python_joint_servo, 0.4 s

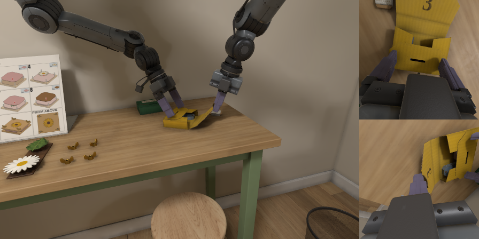R joints 55 48 -102 88 -39 -6 -58, 391 -227 66, 0 32 -95, -1 95 32, 0. L joints 35 13 -75 70 -45 -24 27, 387 -70 50, 1 -47 -88, -100 -2 0, 92. Torso joints 704. Base. Camera -285 -368 310, 85 36 -38, 37 -93 -6
right.servo_j([0.955, 0.837, -1.781, 1.534, -0.687, -0.101, -1.020])
right.gripper.move(0.000)
left.servo_j([0.608, 0.232, -1.304, 1.214, -0.782, -0.414, 0.466])
left.gripper.move(0.092)
torso.move(0.704)
base.move(0.000, 0.000, 0.000)

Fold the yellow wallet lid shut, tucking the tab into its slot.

right.servo_j([0.933, 0.786, -1.733, 1.586, -0.637, -0.052, -0.967])
left.servo_j([0.605, 0.231, -1.305, 1.211, -0.780, -0.411, 0.466])
torso.move(0.703)
